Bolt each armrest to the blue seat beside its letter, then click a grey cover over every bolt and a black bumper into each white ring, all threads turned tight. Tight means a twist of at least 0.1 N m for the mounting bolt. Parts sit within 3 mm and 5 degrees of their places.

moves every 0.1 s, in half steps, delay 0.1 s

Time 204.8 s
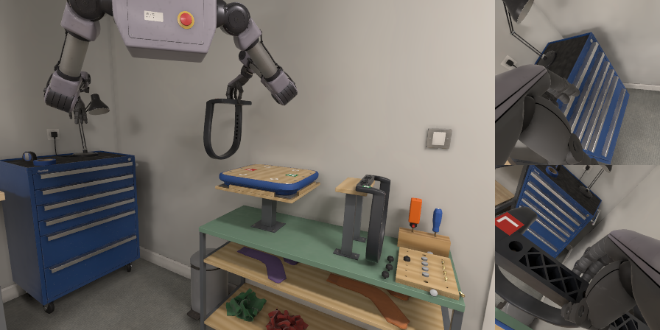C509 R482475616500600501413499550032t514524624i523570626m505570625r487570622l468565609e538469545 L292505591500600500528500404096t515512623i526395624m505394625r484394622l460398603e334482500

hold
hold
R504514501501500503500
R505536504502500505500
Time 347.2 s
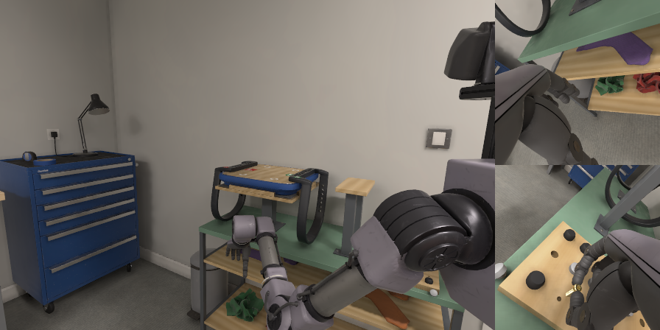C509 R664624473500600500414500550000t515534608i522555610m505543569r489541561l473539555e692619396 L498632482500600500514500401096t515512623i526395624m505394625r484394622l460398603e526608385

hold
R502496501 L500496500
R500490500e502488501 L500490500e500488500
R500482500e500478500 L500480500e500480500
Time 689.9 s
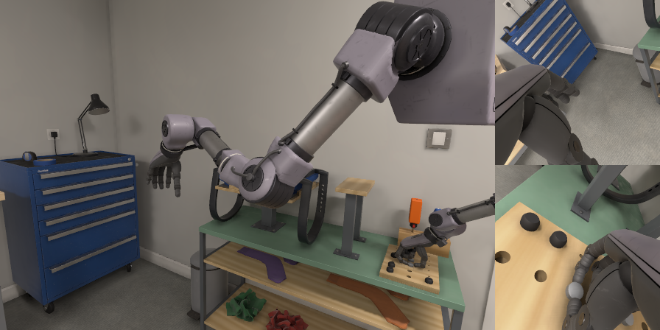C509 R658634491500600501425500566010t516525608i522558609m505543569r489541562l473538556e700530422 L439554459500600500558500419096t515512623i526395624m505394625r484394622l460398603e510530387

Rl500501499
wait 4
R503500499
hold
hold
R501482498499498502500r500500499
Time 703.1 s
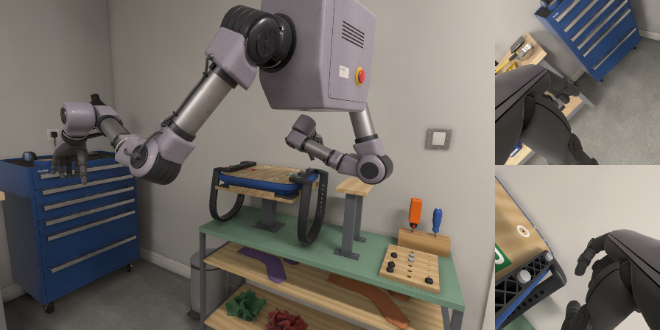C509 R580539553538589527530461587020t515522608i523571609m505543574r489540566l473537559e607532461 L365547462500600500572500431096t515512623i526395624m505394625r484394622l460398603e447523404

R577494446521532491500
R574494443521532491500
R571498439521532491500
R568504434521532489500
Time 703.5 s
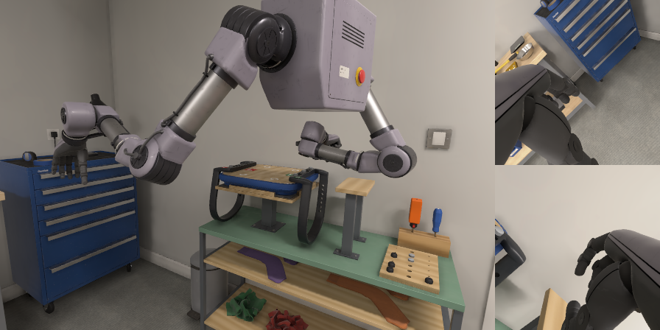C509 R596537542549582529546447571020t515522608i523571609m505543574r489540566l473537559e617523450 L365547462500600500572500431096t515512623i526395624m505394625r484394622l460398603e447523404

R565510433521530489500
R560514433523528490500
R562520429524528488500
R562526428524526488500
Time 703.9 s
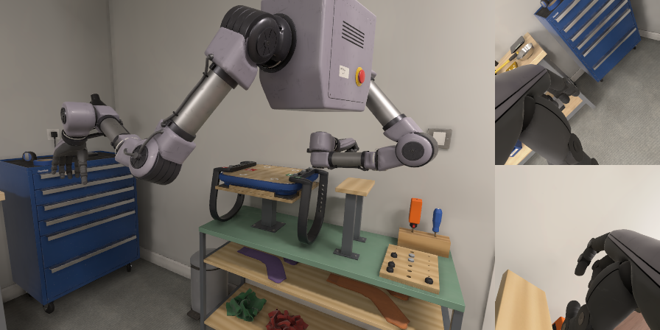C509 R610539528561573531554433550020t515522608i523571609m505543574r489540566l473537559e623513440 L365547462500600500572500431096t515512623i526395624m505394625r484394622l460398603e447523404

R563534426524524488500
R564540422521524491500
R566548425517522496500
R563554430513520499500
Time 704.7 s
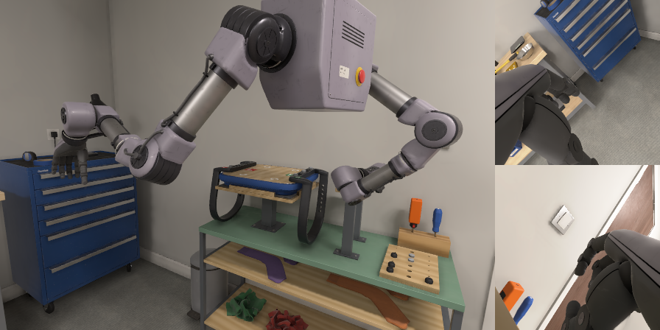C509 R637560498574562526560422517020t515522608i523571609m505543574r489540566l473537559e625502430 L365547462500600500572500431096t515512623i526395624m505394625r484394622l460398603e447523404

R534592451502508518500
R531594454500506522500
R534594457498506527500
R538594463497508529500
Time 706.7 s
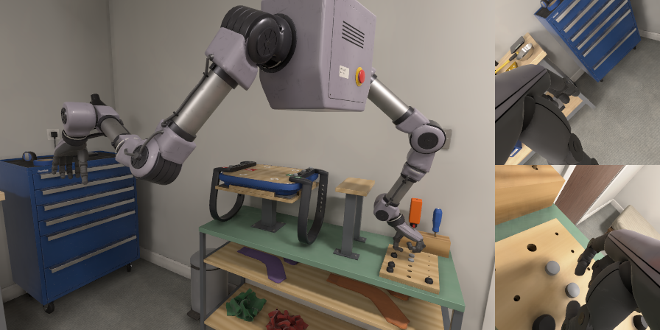C509 R661629500499600500595501470020t515522608i523571609m505543574r489540566l473537559e640511466 L365547462500600500572500431096t515512623i526395624m505394625r484394622l460398603e447523404

R502500501
hold
hold
hold
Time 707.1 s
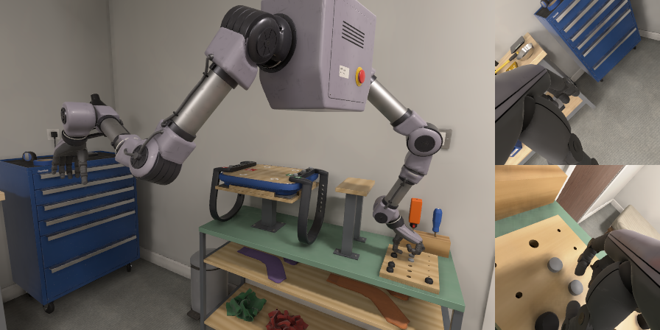C509 R661629500499600500595501470020t515522608i523571609m505543574r489540566l473537559e640511466 L365547462500600500572500431096t515512623i526395624m505394625r484394622l460398603e447523404

R507504494
R514510486500498500500
R517516483
R515520484501496498500
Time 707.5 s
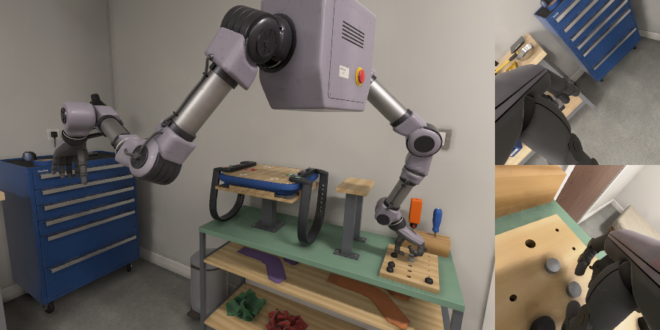C509 R664631498499600500596500471020t515522608i523571609m505543574r489540566l473537559e639512466 L365547462500600500572500431096t515512623i526395624m505394625r484394622l460398603e447523404

R509520493
R501518496
R500510500
hold
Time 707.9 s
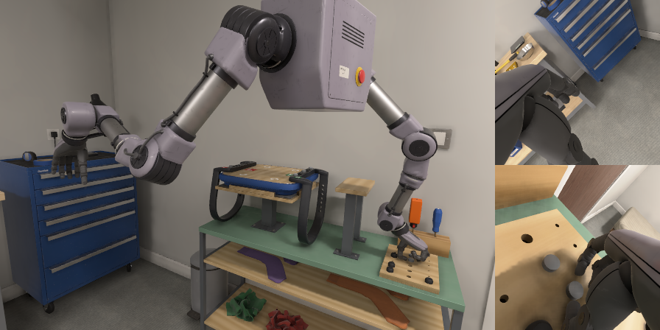C509 R665634497500600500596500472020t515522608i523571609m505543574r489540566l473537559e636515466 L365546462500600500572500431096t515512623i526395624m505394625r484394622l460398603e447523404

hold
Rt500502500i500499500
Rt500505500i500496500
hold
Ri500495500
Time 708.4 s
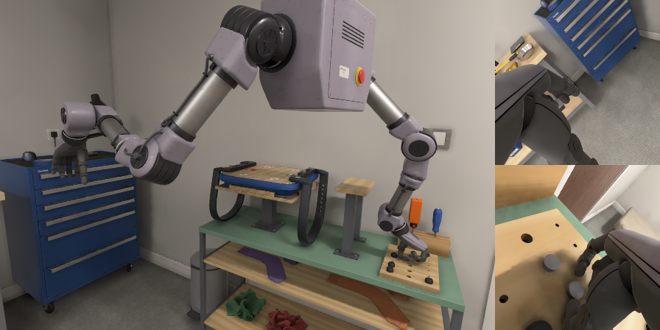C509 R665634497500600500596500472015t516526608i523568609m505543574r489540566l473537559e636515466 L365547462500600500572500431096t515512623i526395624m505394625r484394622l460398603e447523404

Ri500496500
Ri500496500
Rt500498500i500496500
Rt500497500i500496500
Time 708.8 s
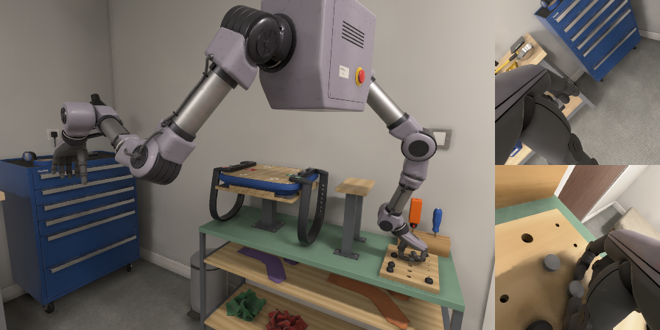C509 R665634497500600500596500472011t515527608i522563609m505543574r489540566l473537559e636515466 L365547462500600500572500431096t515512623i526395624m505394625r484394622l460398603e447523404

Ri500496500
Ri500495500
Ri500496500
Ri500500501
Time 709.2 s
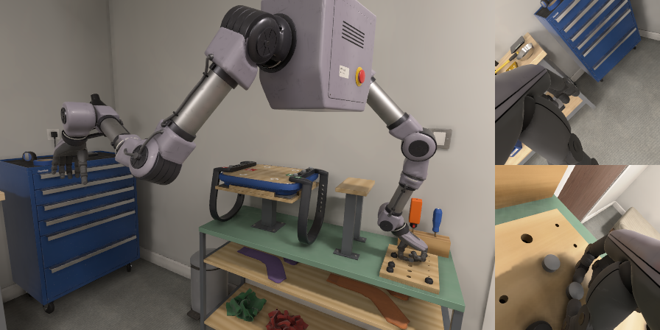C509 R665634497500600500596500472012t515524608i522558610m505543574r489540566l473537559e636515466 L365547462500600500572500431096t515512623i526395624m505394625r484394622l460398603e447523404

Rt500502500i500499499m500500499r500500499l500500499
Rm500500497r500500498l500500498
Rt500503500i500498499r500500497
Rm500500497l500500498
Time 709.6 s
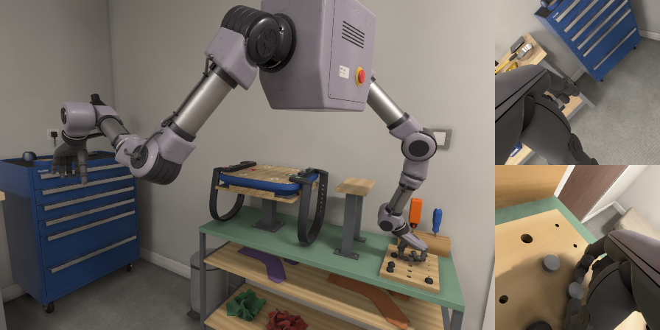C509 R665634497500600500596500472010t515526608i522558609m505543572r489540564l473537558e636515466 L365547462500600500572500431096t515512623i526395624m505394625r484394622l460398603e447523404

Rr500500498l500501498
Rm500500498
hold
R500498500
R500482500500498500500
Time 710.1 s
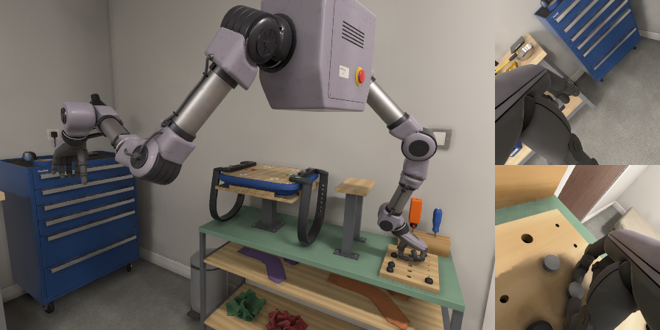C509 R665634497500600500596500472009t515527608i522558610m505543569r489540562l473538556e636515466 L365547462500600500572500431096t515512623i526395624m505394625r484394622l460398603e447523404

R500464496501494498500
R503454480502486490500
R504456461501478481500
R502462449500474477500
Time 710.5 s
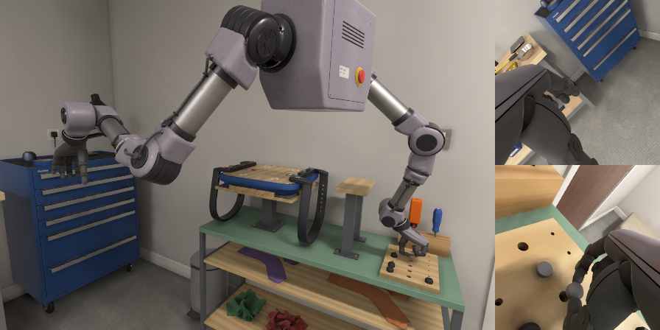C509 R666627495505600501598495479009t515527609i522558610m505543569r489540562l473538556e640508459 L365547463500600500572500431096t515512623i526395624m505394625r484394622l460398603e447523404

R499464448502474473500
R495462453503474471500
R489458457503474469500
R481454465503476469500
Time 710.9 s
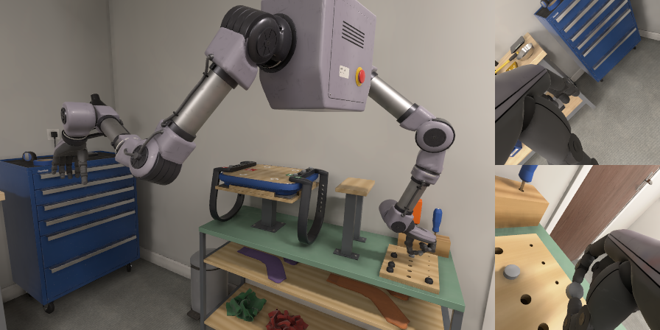C509 R666618485524597504597476497009t515527609i522558610m505543569r489540562l473538556e636506447 L365547462500600500572500431096t515512623i526395624m505394625r484394622l460398603e447523404

R476452474501478468500
R470450482500480466500
R465444491500482466500
R458436499501482464500
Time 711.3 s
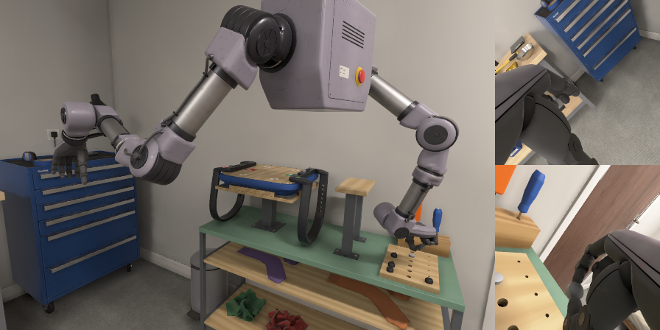C509 R662607480545589510588454512009t515527609i522558610m505543569r489540562l473538556e630505438 L365547462500600500572500431096t515512623i526395624m505394625r484394622l460398603e447523404

R455428506503484465500
R450418519503486465500
R449414532502490467500
R452412541501492470500
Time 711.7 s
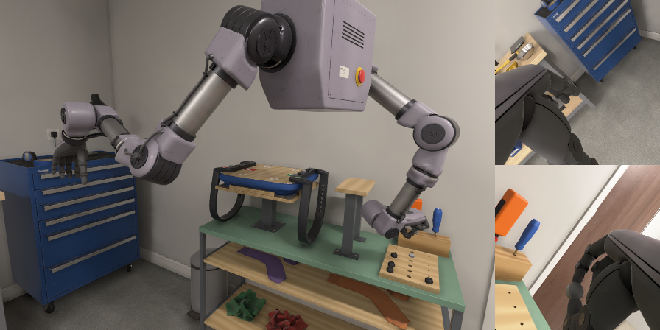C509 R652591483564575517572434520009t515527609i522558610m505543569r489540562l473538556e626504433 L365547462500600500572500431096t515512623i526395624m505394625r484394622l460398603e447523404

R455410545500494477500
R457408545501496481500
R459406544502496484500
R459402544501494485500
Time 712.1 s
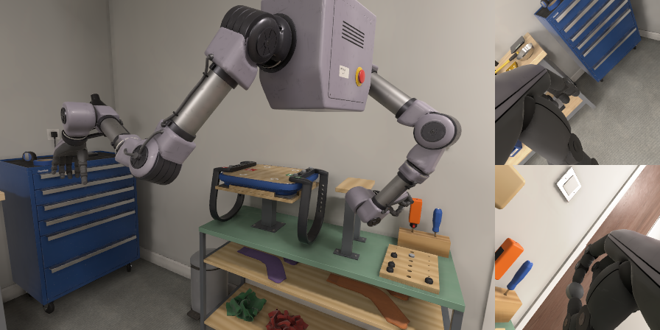C509 R643571492574564520560423522009t515527609i522558610m505543569r489540562l473538556e626503431 L365547462500600500572500431096t515512623i526395624m505394625r484394622l460398603e447523404

R460406542500492489500
R455410545498488495500
R449414553494486498500
R446424563491486501500
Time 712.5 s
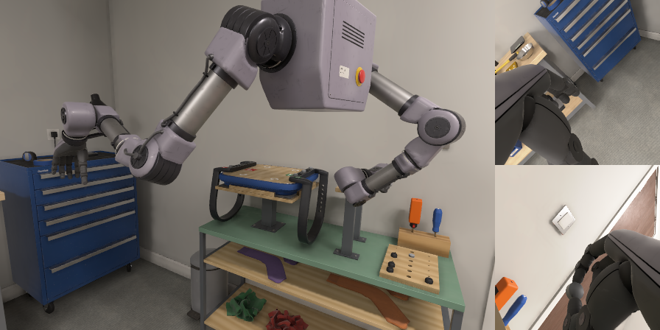C509 R634551502576560524555421527009t515527609i522558610m505543569r489540562l473538556e628500431 L365547462500600500572500431096t515512623i526395624m505394625r484394622l460398603e447523404

R444434573489484506500
R449450583486480509500
R452462595483476511500
R457474601482474512500
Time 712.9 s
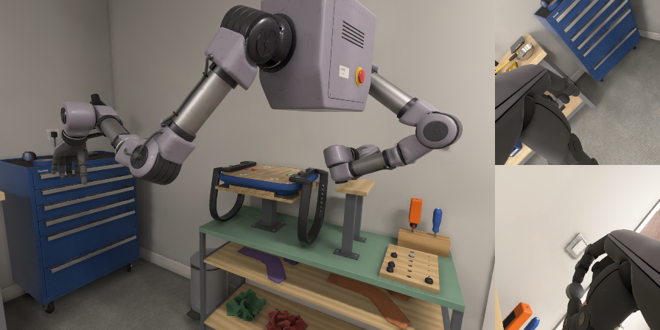C509 R623539517570567527554427541009t515527609i522558610m505543569r489540562l473538556e630506440 L365547462500600500572500431096t515512623i526395624m505394625r484394622l460398603e447523404

R460484604482474514500
R460494603480472514500
R455498605479470511500
R452504602479470509500
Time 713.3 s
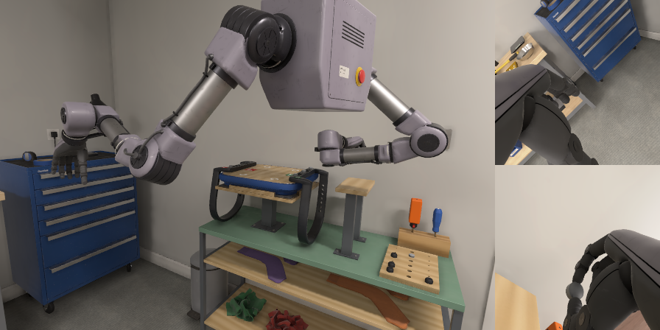C509 R613537539557577529551439561009t515527609i522558610m505543569r489540562l473538556e638512464 L365547462500600500572500431096t515512623i526395624m505394625r484394622l460398603e447523404

R449506598480468507500
R445504592480468507500
R437500585480468507500
R427502579479466509500
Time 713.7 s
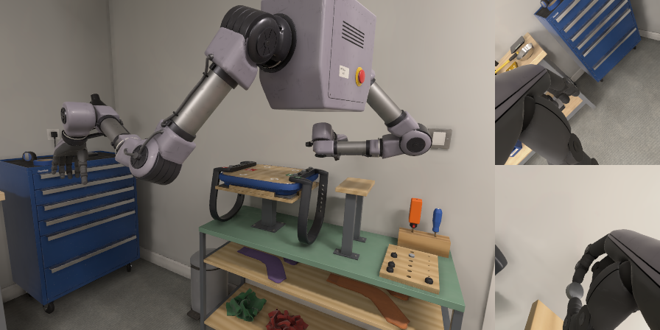C509 R602538560546584528538452580009t515527609i522558610m505543569r489540562l473538556e641512489 L365547462500600500572500431096t515512623i526395624m505394625r484394622l460398603e447523404

R419504572479466509500
R415506566482468508500
R410508562484468509500
R407510558484466509500
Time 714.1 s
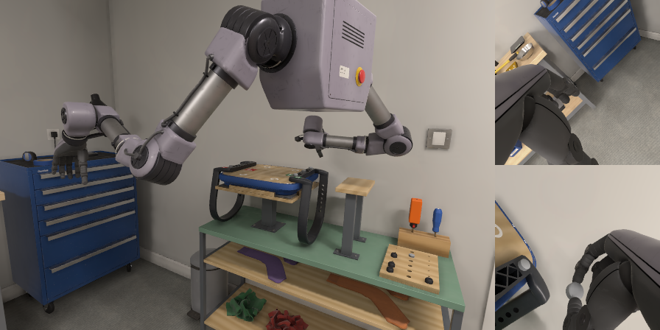C509 R584539575535590525519467592009t515527609i522558610m505543569r489540562l473538556e631519501 L365547462500600500572500431096t515512623i526395624m505394625r484394622l460398603e447523404

R405510558484466509500
R403510557486466509500
R404510555486466509500
R404512553486466508500
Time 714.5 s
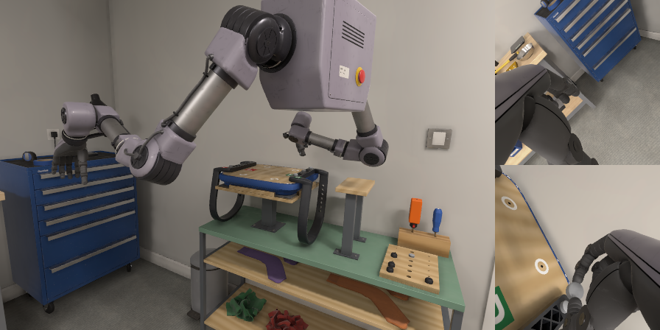C509 R563541587524595522497479598009t515527609i522558610m505543569r489540562l473538556e613529508 L365546462499600500572500431096t515512623i526395624m505394625r484394622l460398603e447523404

R404512553486468508500
R403512552486468508500
R403512552486466508500
R398512553487466506500
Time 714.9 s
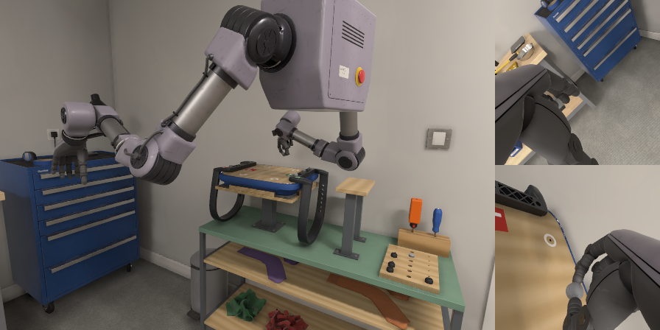C509 R543543598515598516474488596009t515527609i522558610m505543569r489540562l473538556e594532517 L365547462499600500572500431096t515512623i526395624m505394625r484394622l460398603e447523404

R399512551489466506500
R399514551488466508500
R399514551486466508500
R397514550487466506500
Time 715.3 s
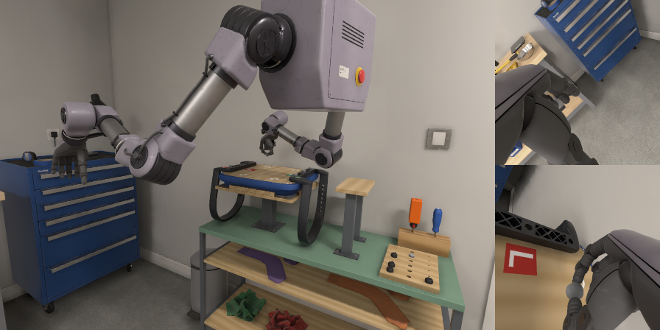C509 R521546608507599509452495587009t515527609i522558610m505543569r489540562l473538556e574530526 L365547462500600500572500431096t515512623i526395624m505394625r484394622l460398603e447523404

R398516548489466506500
R404524544491466507500
R412532539491468507500
R442540523494480504500
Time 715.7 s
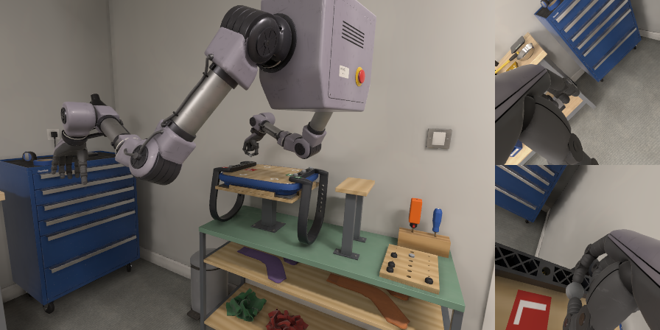C509 R500549618502600502432499573009t515527609i522558610m505543569r489540562l473538556e557520535 L365547462499600500572500431096t515512623i526395624m505394625r484394622l460398603e447523404

R471544508497490503500
R492534499
R499516497
hold
